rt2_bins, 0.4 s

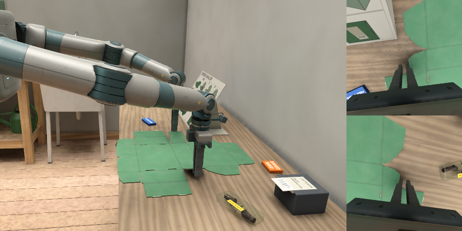R 776 -235 35, 0 0 -100, 0 -100 0, 13. L 776 186 34, 0 1 -100, 0 -100 -1, 13. Base. Camera 483 -1150 542, 20 93 -30, 98 -19 5

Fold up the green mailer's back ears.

0 128 162 146 129 128 129 227 128 93 147 127 128 128 227 128 128 128
